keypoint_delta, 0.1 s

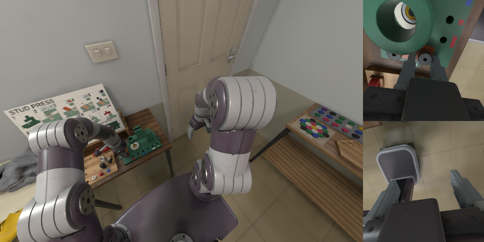R 90 542 369, 0 100 0, 86 0 52, 94. L -358 704 322, 1 100 0, 52 0 -85, 29. Base. Camera 737, 0 77 64, 100 0 0

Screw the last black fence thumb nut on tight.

R497500500501499500501499500 L506500494495501505500500497 B500500500
